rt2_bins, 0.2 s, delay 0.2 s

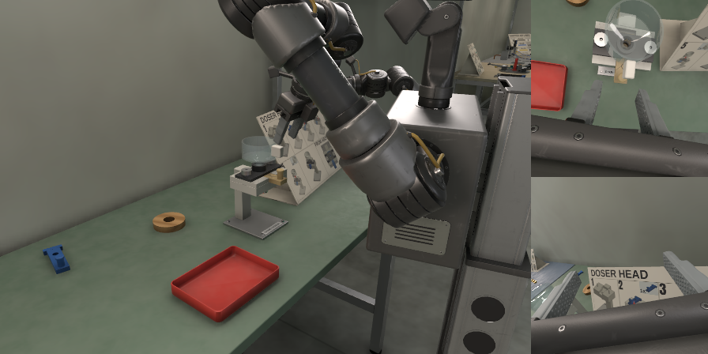R 430 -398 329, 91 41 -7, 40 -90 -17, 110. L 367 16 288, 39 -19 -90, -35 -94 5, 45. Camera 40 915 570, 36 -85 -38, -92 -39 0

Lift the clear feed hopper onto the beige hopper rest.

0 128 128 128 128 128 128 0 129 127 127 128 128 130 150
